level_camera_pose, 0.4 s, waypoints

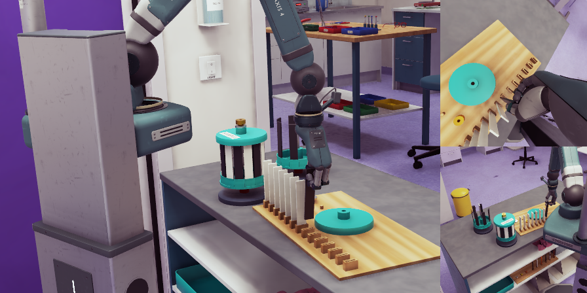R 180 473 1485, -19 80 57, 25 60 -76, 0, tips 17 47 121, 21 55 98, 4 58 103. Base. Camera 628, -2 25 97, 100 6 0
R545618621481580557525560424000t500500500i500500500m500500500 B500500500

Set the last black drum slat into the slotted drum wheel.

R553611637478580556528560425000t501505498i501498500m500499500
